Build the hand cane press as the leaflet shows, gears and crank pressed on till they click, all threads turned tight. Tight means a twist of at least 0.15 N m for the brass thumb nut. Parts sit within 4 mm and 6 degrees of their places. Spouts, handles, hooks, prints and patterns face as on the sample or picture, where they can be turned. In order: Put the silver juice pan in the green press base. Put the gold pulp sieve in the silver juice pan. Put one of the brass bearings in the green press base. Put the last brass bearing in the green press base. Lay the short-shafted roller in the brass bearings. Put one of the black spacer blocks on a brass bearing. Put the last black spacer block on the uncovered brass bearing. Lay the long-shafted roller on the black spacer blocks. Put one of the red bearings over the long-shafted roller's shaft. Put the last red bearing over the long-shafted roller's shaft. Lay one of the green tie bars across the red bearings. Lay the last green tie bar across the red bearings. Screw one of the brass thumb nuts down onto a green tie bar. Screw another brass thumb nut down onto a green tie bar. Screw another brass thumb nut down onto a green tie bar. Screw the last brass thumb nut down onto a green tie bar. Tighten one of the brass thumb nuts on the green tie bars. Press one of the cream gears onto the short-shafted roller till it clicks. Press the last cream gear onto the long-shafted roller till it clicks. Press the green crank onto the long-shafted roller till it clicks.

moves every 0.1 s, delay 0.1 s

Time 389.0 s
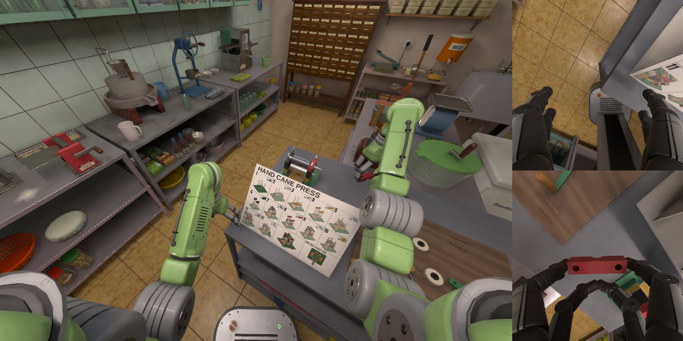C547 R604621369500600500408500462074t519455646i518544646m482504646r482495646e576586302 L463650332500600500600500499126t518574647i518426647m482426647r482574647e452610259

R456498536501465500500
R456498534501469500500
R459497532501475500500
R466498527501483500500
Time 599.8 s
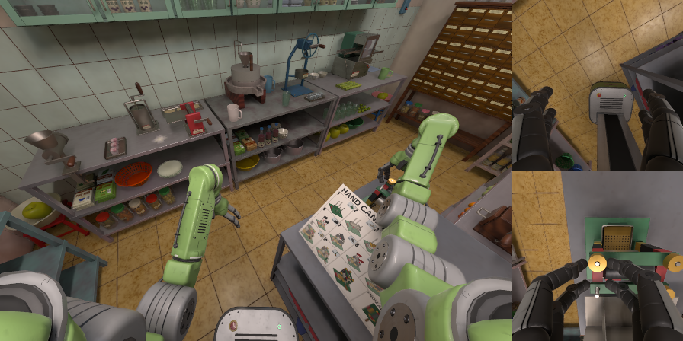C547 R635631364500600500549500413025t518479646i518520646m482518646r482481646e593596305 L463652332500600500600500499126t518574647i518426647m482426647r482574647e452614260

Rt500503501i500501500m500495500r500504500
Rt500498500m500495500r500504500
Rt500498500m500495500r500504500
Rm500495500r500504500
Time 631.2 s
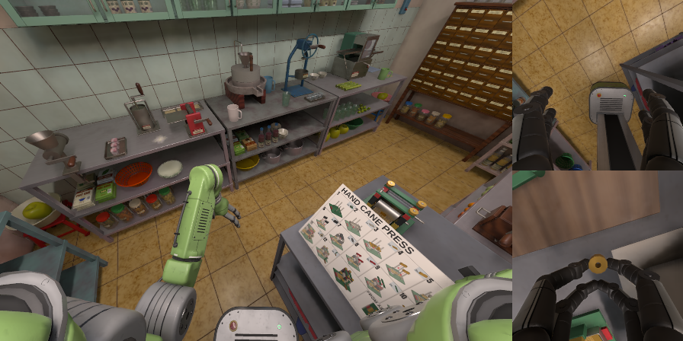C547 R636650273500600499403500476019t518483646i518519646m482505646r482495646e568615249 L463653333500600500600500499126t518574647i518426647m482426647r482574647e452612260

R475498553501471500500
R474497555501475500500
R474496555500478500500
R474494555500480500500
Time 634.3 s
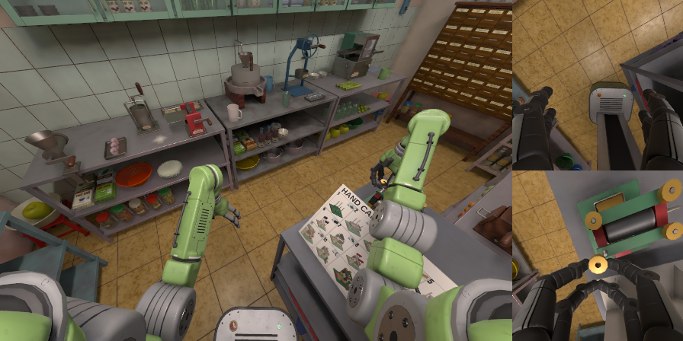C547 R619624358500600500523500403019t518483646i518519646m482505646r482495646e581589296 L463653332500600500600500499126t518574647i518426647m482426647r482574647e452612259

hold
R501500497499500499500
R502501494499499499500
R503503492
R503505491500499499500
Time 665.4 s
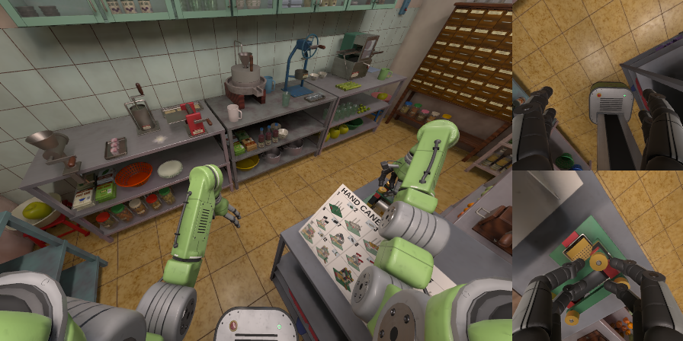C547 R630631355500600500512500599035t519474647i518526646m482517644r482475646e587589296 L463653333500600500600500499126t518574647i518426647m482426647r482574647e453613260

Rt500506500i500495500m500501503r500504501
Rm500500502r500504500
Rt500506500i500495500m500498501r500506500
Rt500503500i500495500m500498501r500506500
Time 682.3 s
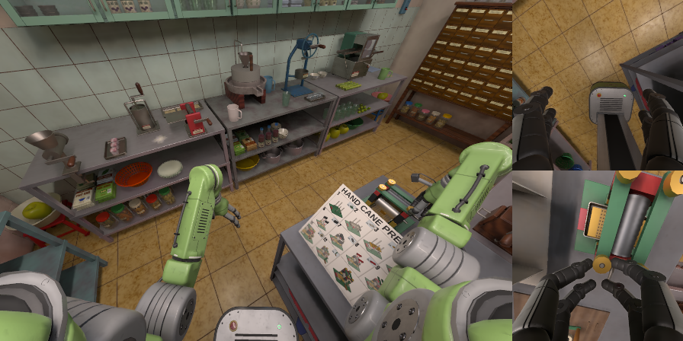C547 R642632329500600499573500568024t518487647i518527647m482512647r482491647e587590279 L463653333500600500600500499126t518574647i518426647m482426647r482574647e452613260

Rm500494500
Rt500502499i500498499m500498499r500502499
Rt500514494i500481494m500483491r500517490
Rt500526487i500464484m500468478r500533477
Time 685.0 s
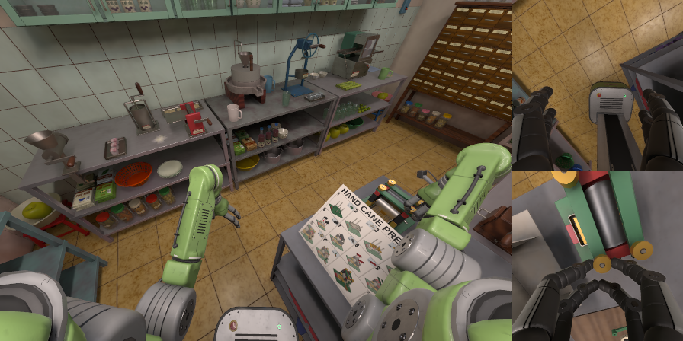C547 R639632328500600500599500515021t517488647i518526646m482507646r482496646e585588277 L463653332500600500600500499126t518574647i518426647m482426647r482574647e452613259

Rt500499499i500501499m500501499r500499499
Rt501492499i500507500m500510500r500490500
Rt501489500i500510501m500515501r500482501
Ri500507501m500514501
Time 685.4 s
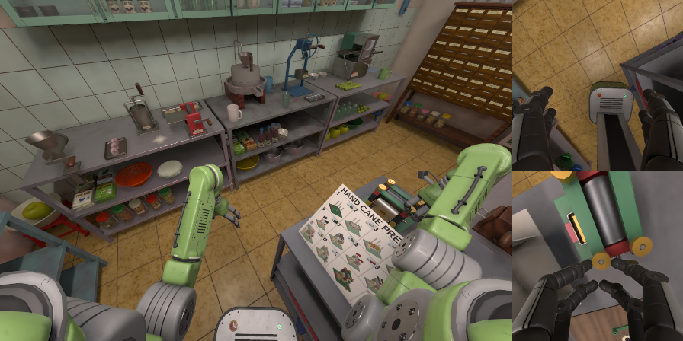C547 R639632328500600500599500513029t517484646i518529646m482511645r482492645e585588277 L463653333500600500600500499126t518574647i518426647m482426647r482574647e452613260

Ri500502501r500489501
Ri500498500
Rt500499500i500497500
R500499499i500496500
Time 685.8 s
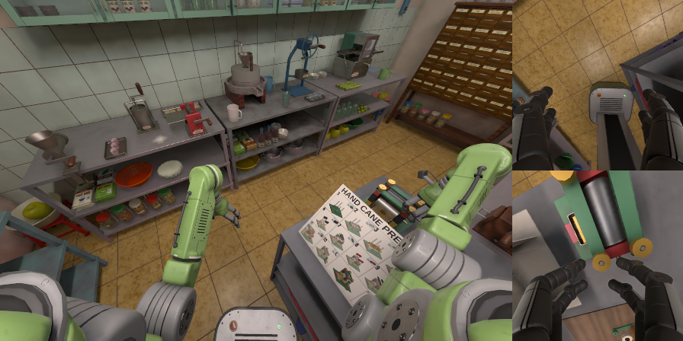C547 R639632328500600499599500513043t518475646i518534647m482525646r482475647e585588277 L463653333500600500600500499126t518574647i518426647m482426647r482574647e452613260

R501499500i500495500
R502499501i500495500
R502498501i500495500
R501498500i500496500
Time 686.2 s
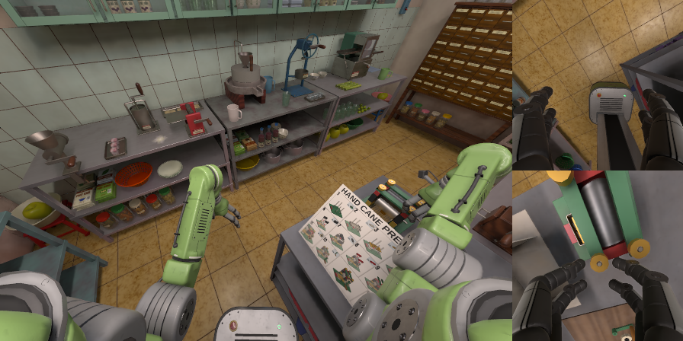C547 R640632329500600499599500513039t518475646i518530647m482525646r482475647e585588278 L463653333500600500600500499126t518574647i518426647m482426647r482574647e452613260

R500499500
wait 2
Rt500501501i500498500m500499501r500502500
Rt500504501i500495500m500496501r500505500
Ri500495500m500495500r500505500
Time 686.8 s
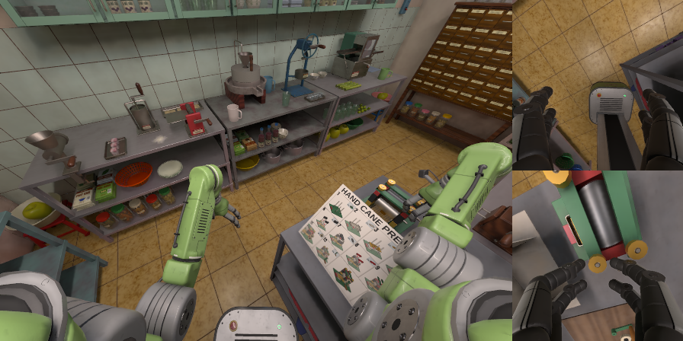C547 R640632329500600499599500513034t518475646i518525647m482525646r482475647e586588278 L463653333500600500600500499126t518574647i518426647m482426647r482574647e452613260

Rt501506500i500495500m500494500r500505500
Rt501506500i500495500m500494500r500505500
Rt500503500i500494500m500494500r500505500
Rt500501499i500500499m500494500r500505500
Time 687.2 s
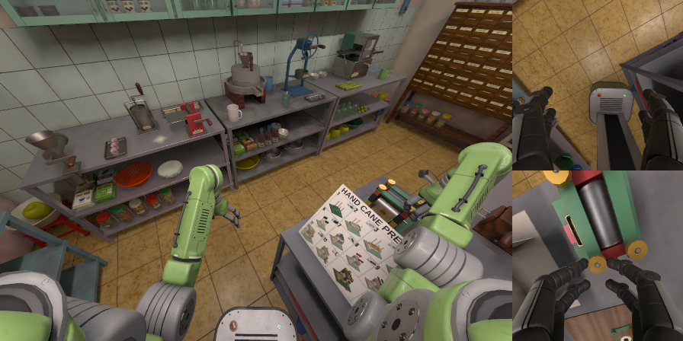C547 R640632329500600499599500513024t519480647i518520647m482519647r482481647e586588278 L463653333500600500600500499126t518574647i518426647m482426647r482574647e452613260

Ri500500499m500494500r500505500
Rm500494500r500505500
Rm500494500r500505500
Rm500494500r500505500
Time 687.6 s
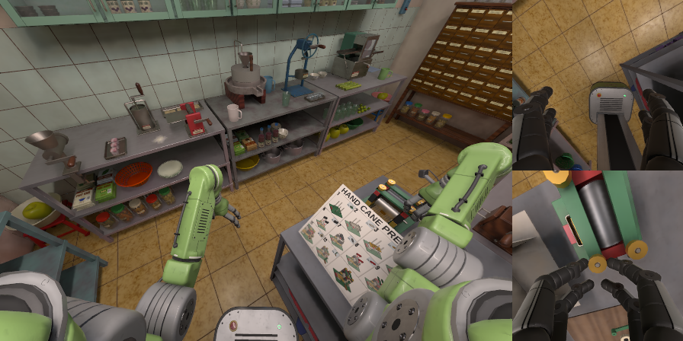C547 R640632329500600499599500513025t518480647i518521647m482512647r482487647e586588278 L463653333500600500600500499126t518574647i518426647m482426647r482574647e452613260

Rm500494500r500506500
Rr500506500
Rt500511496i500485495m500486492r500514493
Rt500523489i500468484m500469479r500529480
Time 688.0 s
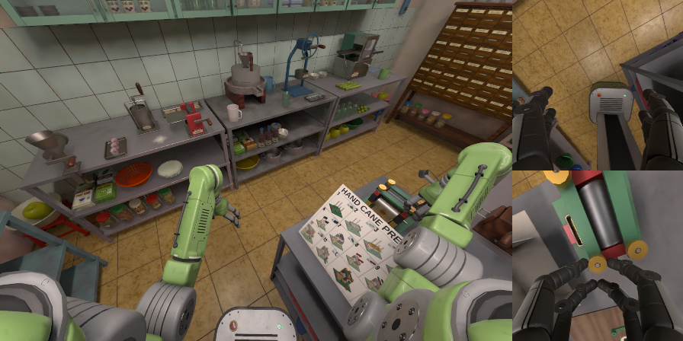C547 R640632329500600499599500513025t519480647i518521647m482506648r482492647e586588278 L463653333500600500600500499126t518574647i518426647m482426647r482574647e452613260

Rt500533481i500455471m500458464r500541465
Rt500533481
R498498498500508499500
R497497498501518499500t500532482m500459466r500540468e499501499
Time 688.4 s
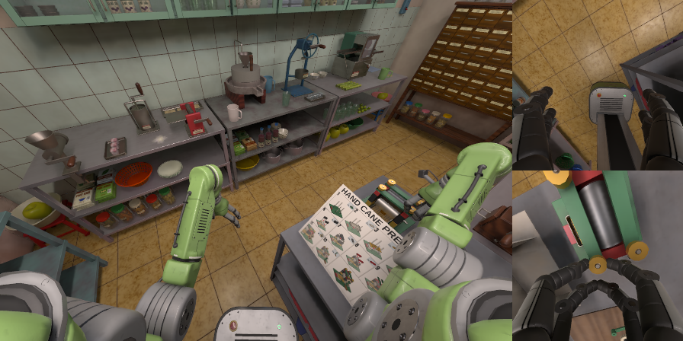C547 R640632329500600499599500514019t519483646i518518646m482504646r482495645e586588278 L463653332500600500600500499126t518574647i518426647m482426647r482574647e452613259

R496498498501523500500
R496498497500523500500e499499500
R497497498500516500500e500500501
hold
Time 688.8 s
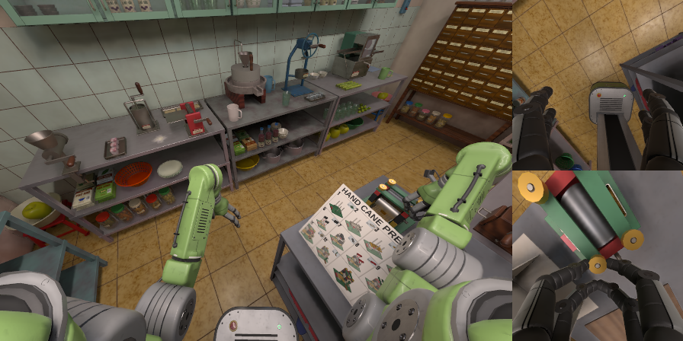C547 R639631329500600500598500482019t518483645i518518645m482504646r482495645e585587277 L463652332500600500600500499126t518574647i518426647m482426647r482574647e452612259

hold
R499498498
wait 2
Rt501520491i500471486m500472482r500527483
Rt500504499i500494499m500495498r500505498
Rt500499500i500501500m500501500r500499500
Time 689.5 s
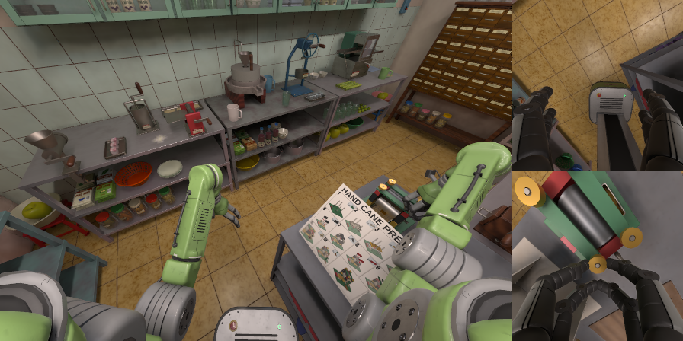C547 R639631329500600500598500480019t517483646i518518646m482504646r482494645e585588277 L463652332500600500600500499126t518574647i518426647m482426647r482574647e452612259

Rt500499500i500501500m500501500r500499500
R499499499500501500500t500499499i500501499m500501499r500499499
Rt500499499i500502499m500501499r500499499
Rt501493500i500507500m500510500r500490500
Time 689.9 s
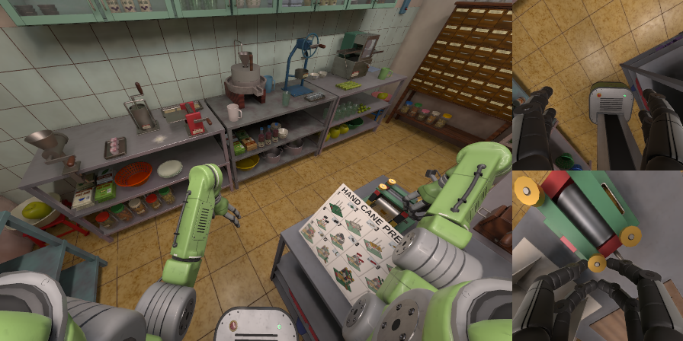C547 R639631329500600500598500479025t517480646i518520646m482507646r482492646e585588278 L463652333500600500600500499126t518574647i518426647m482426647r482574647e452612260

Rt501485500i500513501m500521501r500479501
Rt501483501i500517501m500526501r500476501
Rt500490501i500511501r500482501
Rt500498500i500505500
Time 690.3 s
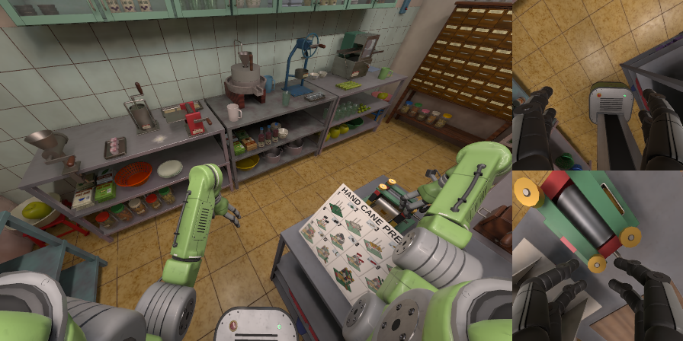C547 R639631329500600500598500479055t518464646i518534647m482528647r482471646e585587278 L463652333500600500600500499126t518574647i518426647m482426647r482574647e452612260

Rt500502500i500499500
R499498499
R499496499
R499493499
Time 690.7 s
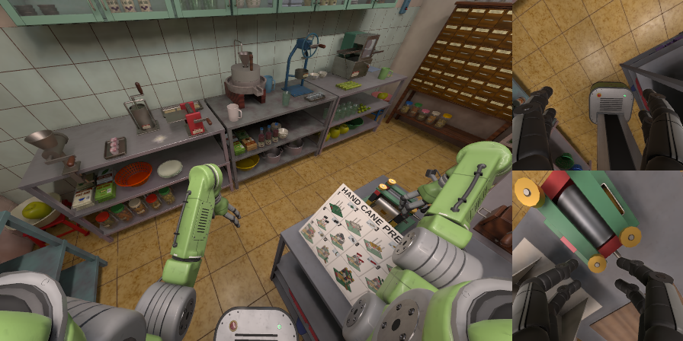C547 R639631329500600500598500479056t518464646i518536647m482535647r482465647e585587278 L463652333500600500600500499126t518574647i518426647m482426647r482574647e452612260

R499491499
R498489499e502498502 Le500499501
R498487499e502497502
R499487499e502494502
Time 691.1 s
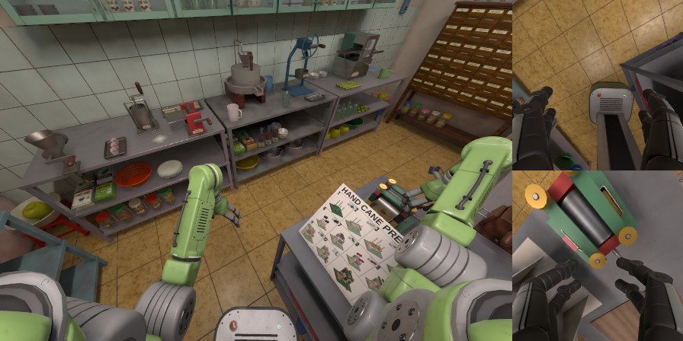C547 R639627329500600500598500479055t518465647i518535647m482535647r482465647e585586278 L463652333500600500600500499126t518574647i518426647m482426647r482574647e452612260

R499488499e502493502
R500492498
R502497495
R506501491
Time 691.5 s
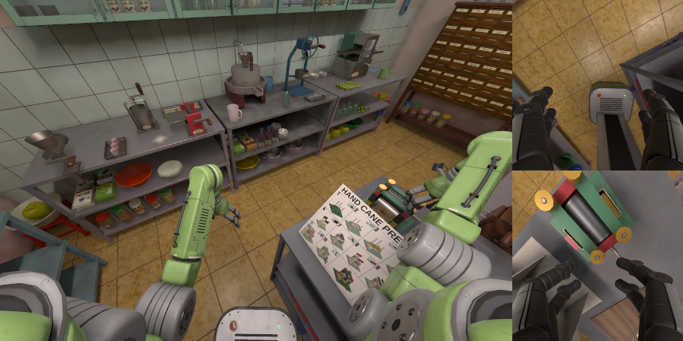C547 R639623329500600500598500479055t518465647i518535647m482535647r482465647e586584278 L463652333500600500600500499126t518574647i518426647m482426647r482574647e452612260

R512503486
R516505479
R520508471
R521510463
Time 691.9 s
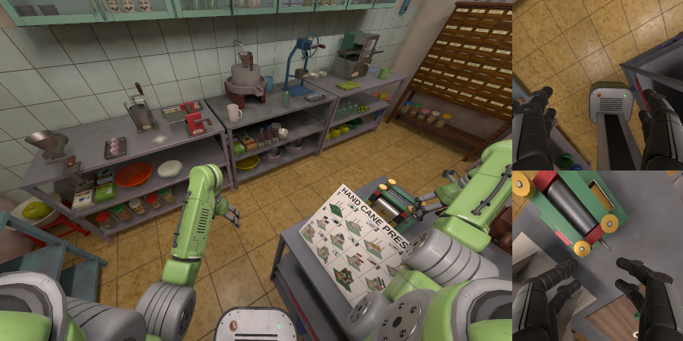C547 R645626322500600500598500479055t518465647i518535647m482535647r482465647e588585276 L463652333500600500600500499126t518574647i518426647m482426647r482574647e452612260

R519512455
R516514450500499500500
R512515447500498500500
R509515445500498500500
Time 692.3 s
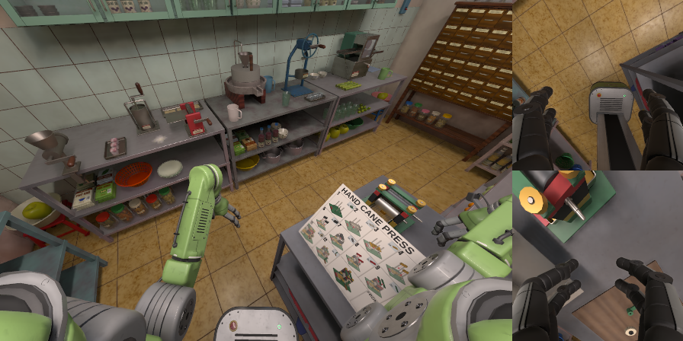C547 R653632303500600500598500480055t518465647i518535647m482535647r482465647e589590267 L463652333500600500600500499126t518574647i518426647m482426647r482574647e452612260

R505515445499497500500
R500515445499497499500
R494516445499496499500
R488517447499496500500
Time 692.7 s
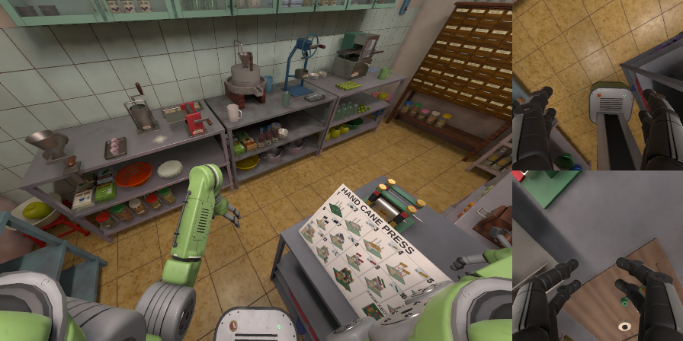C547 R655639279500600500599500484055t518465647i518535647m482535647r482465647e586597257 L463652333500600500600500499126t518574647i518426647m482426647r482574647e452612260

R482520450500496501500
R478521454500496500500
R477521461499496500500
R478519469499496501500
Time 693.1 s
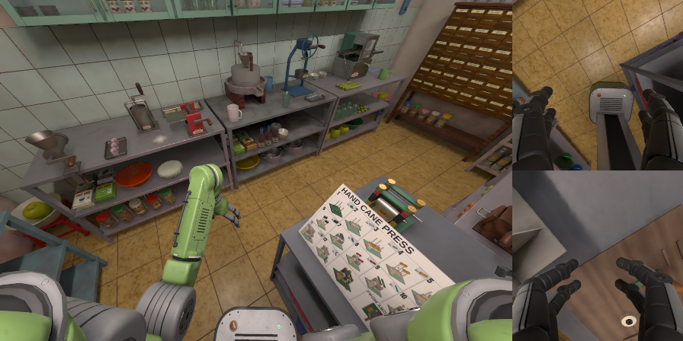C547 R648647259501600501600499491055t518465647i518535647m482535647r482465647e576605248 L463652333500600500600500499126t518574647i518426647m482426647r482574647e452612260

R481517477499497501500
R485513484499498500500
R489509490
R493505494500499500500
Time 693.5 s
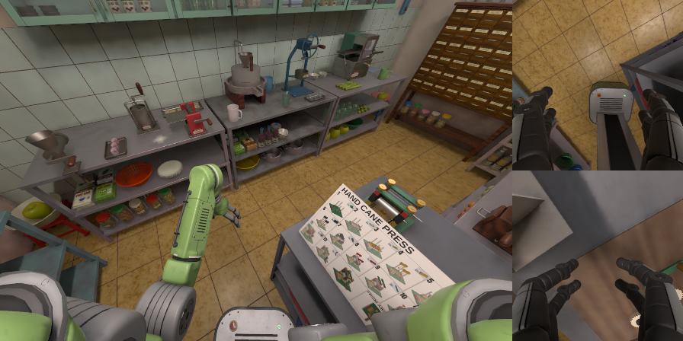C547 R641654250500600500600500495055t518465647i518535647m482535647r482465647e567611245 L463652333500600500600500499126t518574647i518426647m482426647r482574647e453612260

R497502497
hold
hold
hold
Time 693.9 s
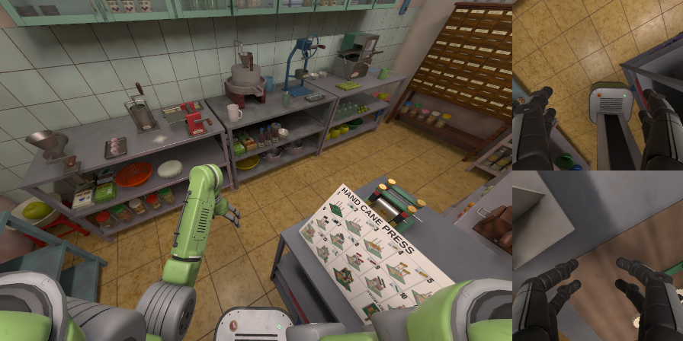C547 R640655249500600500600500495055t518465647i518535647m482535647r482465647e565612244 L463652333500600500600500499126t518574647i518426647m482426647r482574647e452612260

hold
R499499499 B498499500
B491495500
B480488500
Re504507500 B468481500
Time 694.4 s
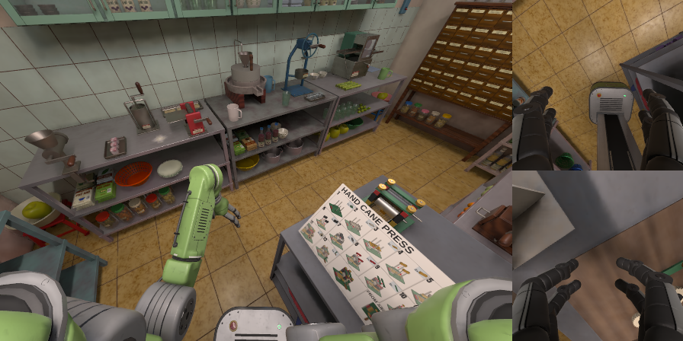C547 R640655248500600500600500496055t518465647i518535647m482535647r482465647e566612243 L463653333500600500600500499126t518574647i518426647m482426647r482574647e453612259

B458476500
B451472500
Re504507500 B448469500
B447469500
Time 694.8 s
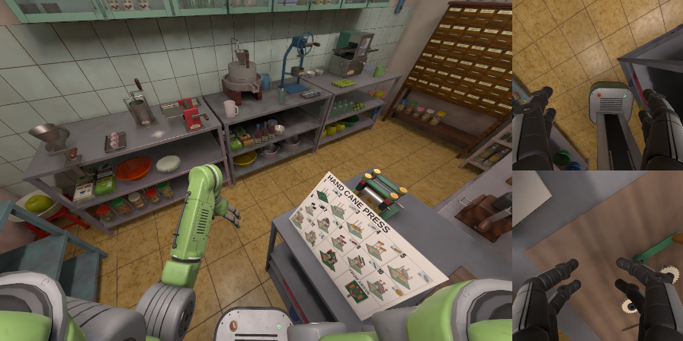C547 R640655248500600500600500495055t518465647i518535647m482535647r482465647e566613244 L463652332500600500600500499126t518574647i518426647m482426647r482574647e453612259

Re504507500 B449471500
B454473500
Re503505501 B462477500
Re503505500 B472483500
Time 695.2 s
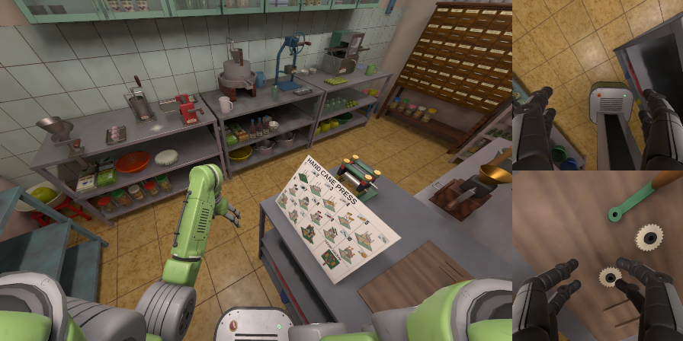C547 R639655249500600500600500495055t518465647i518535647m482535647r482465647e566614243 L463652333500600500600500499126t518574647i518426647m482426647r482574647e453612259

B483490500
hold
hold
hold
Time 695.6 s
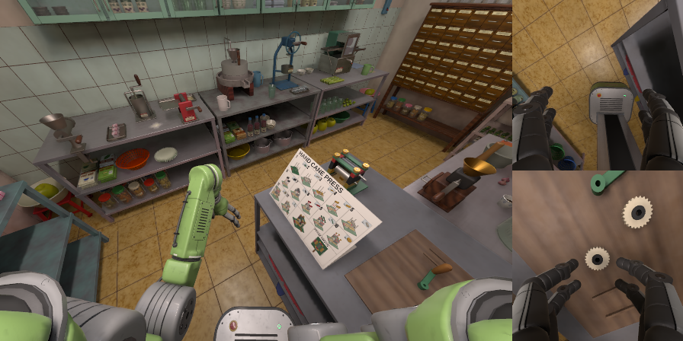C546 R639655250500600500600500495055t518465647i518535647m482535647r482465647e564614246 L463652334500600500600500499126t518574647i518426647m482426647r482574647e451612262

hold
hold
hold
Re503505500
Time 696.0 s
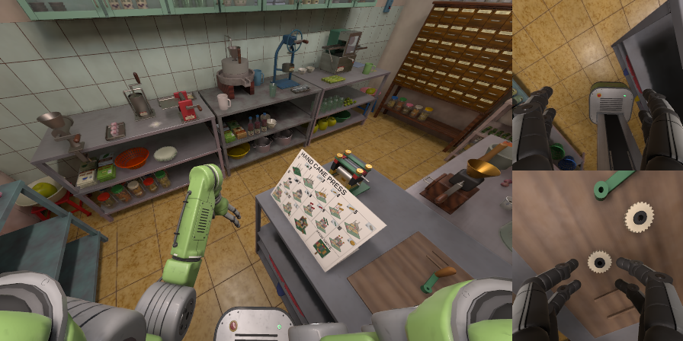C547 R640655248500600500600500495055t518465647i518535647m482535647r482465647e566614244 L464653333500600500600500499126t518574647i518426647m482426647r482574647e453612259

Re503505500
Re503505500
Re503505500
hold
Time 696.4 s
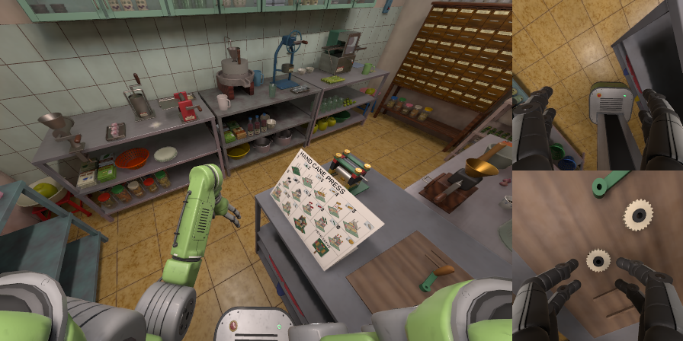C547 R640655249500600500600500495055t518465647i518535647m482535647r482465647e566614245 L463652333500600500600500499126t518574647i518426647m482426647r482574647e452612260

hold
hold
hold
hold
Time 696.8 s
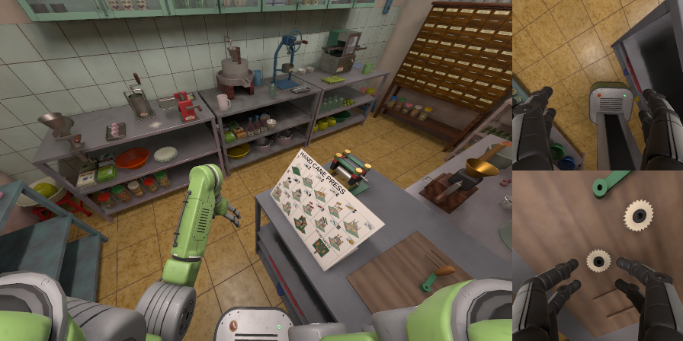C547 R639655249500600500600500495055t518465647i518535647m482535647r482465647e566614245 L463652333500600500600500499126t518574647i518426647m482426647r482574647e452612260

hold
hold
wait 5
R500504499
R500509499
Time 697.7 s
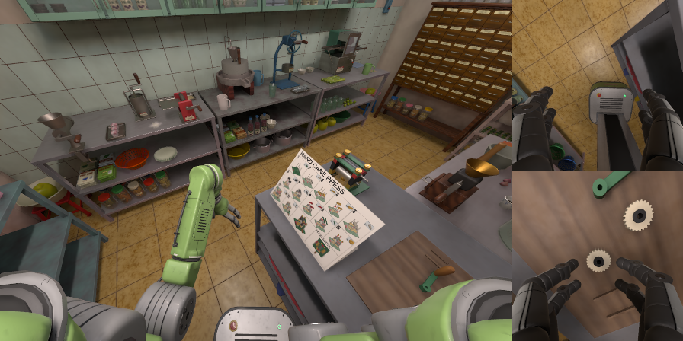C547 R640655249500600500600500495055t518465647i518535647m482535647r482465647e566614244 L463652333500600500600500499126t518574647i518426647m482426647r482574647e452612260

R500516498
R501521499500501500500
R501521499
R500519499
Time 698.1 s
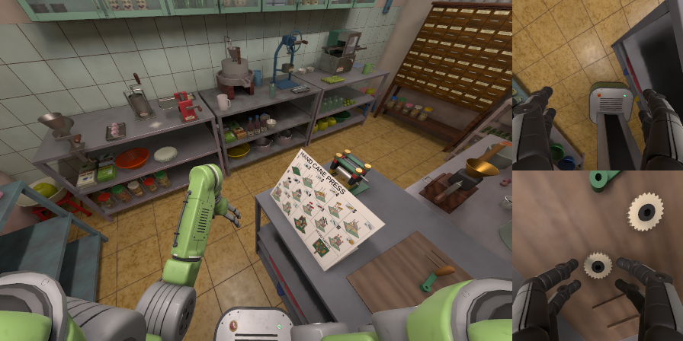C547 R640663249500600500600500495055t518465647i518535647m482535647r482465647e566618244 L463652333500600500600500499126t518574647i518426647m482426647r482574647e452612260

R499515499501500500500
R499510499
R499505499
hold
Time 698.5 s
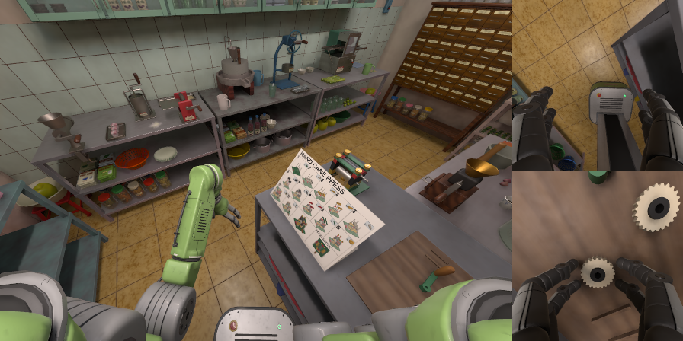C547 R640669248500600500600500495055t518465647i518535647m482535647r482465647e565621244 L463652333500600500600500499126t518574647i518426647m482426647r482574647e452612260

hold
Rt500505500i500494500m500494500r500506500
Rt500511500i500489500m500489500r500511500
Rt500512500i500488500m500488500r500512500
Rt500503499i500495499m500495499r500505499
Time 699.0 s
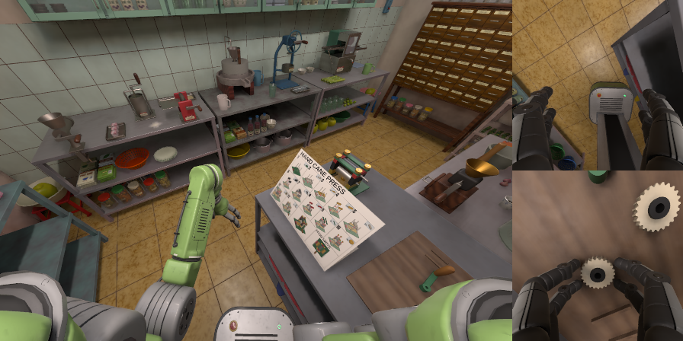C547 R640669248500600500600500495049t518468647i518533647m482532647r482467647e565621244 L463652333500600500600500499126t518574647i518426647m482426647r482574647e453612260

Rt500514495i500479493m500479493r500521493
Rt500526489i500463483m500464483r500536483
Rt500534484i500455474m500456475r500544475
Rt500532484
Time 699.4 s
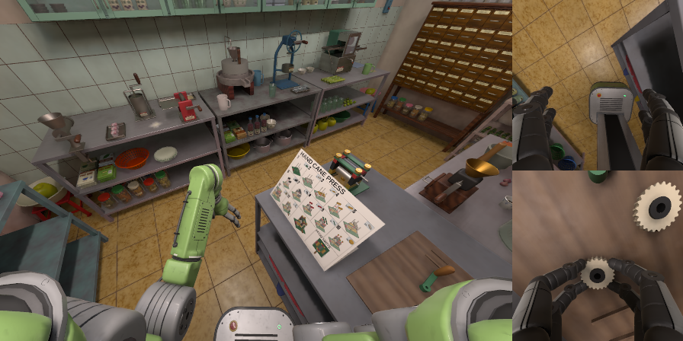C547 R640669248500600500600500495029t518477645i518522645m482521645r482478645e565621244 L463652333500600500600500499126t518574647i518426647m482426647r482574647e452612260

R499497500
R500493500t499526488i500463481m500466482r500535482
R500486501t499520492i500469487m500473488r500529488
R499478505502499500500r500528488
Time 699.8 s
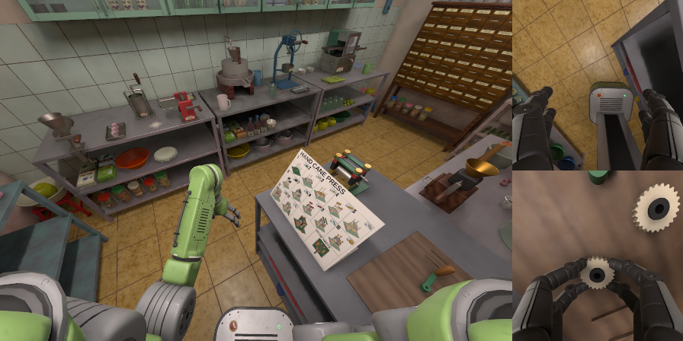C547 R640668248500600500600500495028t520478645i518522645m482520645r482479645e565621244 L463652333500600500600500499126t518574647i518426647m482426647r482574647e452612260

R497475516507496500500
R496478530513492501500
R495481543517489501500t498523490i500465483m500469485r500533484e504491502
R495481552521488502500t498526488i501462480m501465482r501536481e506496502
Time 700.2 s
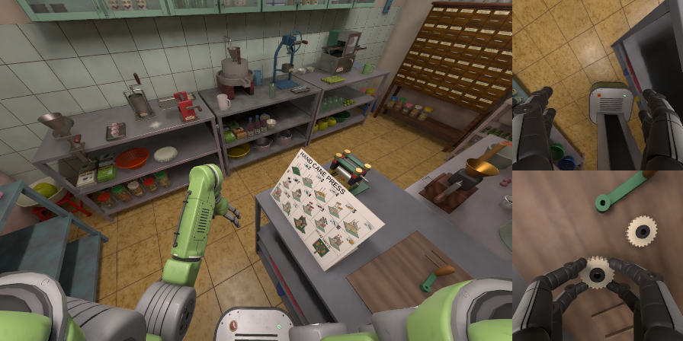C547 R639659256499599510600501501029t520478645i518523646m482520645r482478645e565615245 L463652333500600500600500499126t518574647i518426647m482426647r482574647e453612260

R495479556523488502500t498529486i501459477m501462479r501540478e509496503
R495479557524488503500t499529486i501459477m501462479e510496504
R495479557524488504500i501459477m501462479r501539479
R495479557524489504500i501459477m501463479r501538479
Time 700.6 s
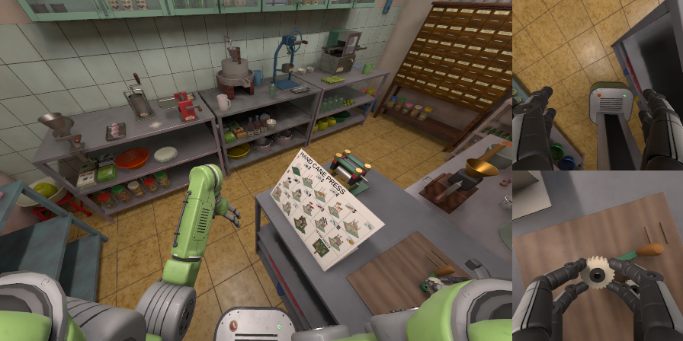C547 R637650280492591540598500519028t519478645i518522646m482520645r482479645e569614246 L463653333500600500600500499126t518574647i518426647m482426647r482574647e452612260

R495479557524491505500
R495479558524492505500t498527487i501460478m501463480r501538480
R495479558523492506500
R495479558523492507500
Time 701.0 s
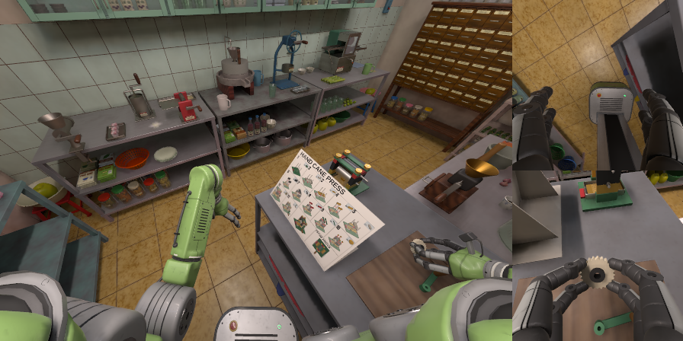C547 R635641306478572565594499533028t520478645i518522646m482520645r482479645e575612249 L463653333500600500600500499126t518574647i518426647m482426647r482574647e452612260

R495479558523494507500
R495480558522495508500
R495480558522495509500e518507519 Le500499500
R495480558522496509500i501460478m501463480r501538480
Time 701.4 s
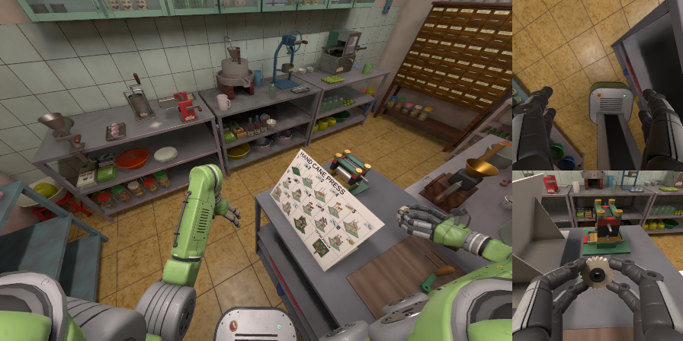C547 R632632332464546581591497542028t519478645i518522646m482520645r482479645e583612255 L463653333500600500600500499126t518574647i518426647m482426647r482574647e452612260

R495481555520498510500i501460478m501463480r501538480
R495482550517498510500i501460478m501463480r501538480
R495485543514499508500i501460478m501463480r501538480
R496487535512500507500i501459478m501463480r501538480
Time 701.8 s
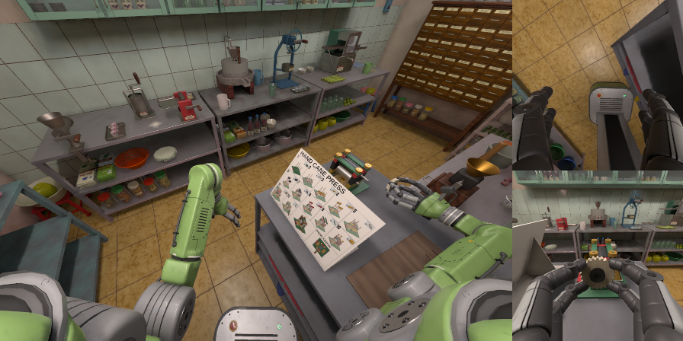C547 R630623356454516587588498547028t519478645i518522646m482520645r482479645e590612265 L463652333500600500600500499126t518574647i518426647m482426647r482574647e452611260

R497491525509500505500i502459478m502463480r502538480
R498494515505501504500i502459478m502463480r502538480
R499496508503501502500t498525489i502462481m502466483r502535483
Rt498519493i502470487m502475489r502526489
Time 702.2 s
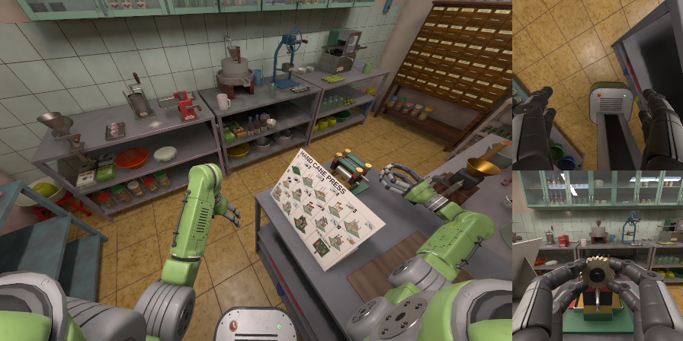C547 R629618368453501588588499547028t519478645i518522646m482520645r482479645e593612271 L463652333500600500600500499126t518574647i518426647m482426647r482574647e452611259

Rt498520492i502470487m502474489r502527489
Rt499520492i502470487m502474488r502527488
Ri502470487m502473488r502527488
R499501499i502470487m502473488r502527488 L499502499
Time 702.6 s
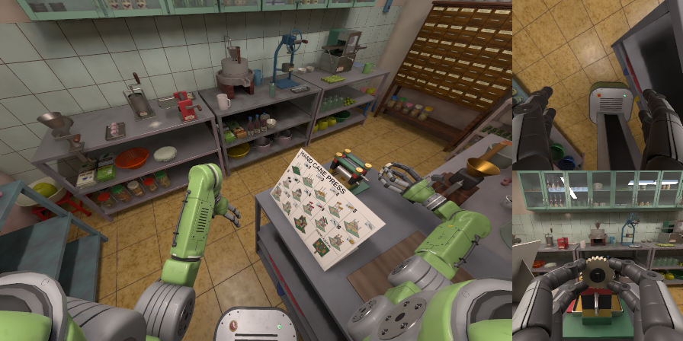C547 R629618369453499588588499547029t519478645i518523646m482521645r482478646e593612272 L463652333500600500600500499126t518574647i518426647m482426647r482574647e452611260

R499508499i502470487m502473488r502527488e501507501 L499508499e500510501
R499516499i502470487m502473488r502527488e501516501 L499517499e500519501
R499522499i502470487m502473488r502527488e500523500 L499523499e500524501
R499522499i502470487m502473488r502527488e500524500 L499524499e500524501
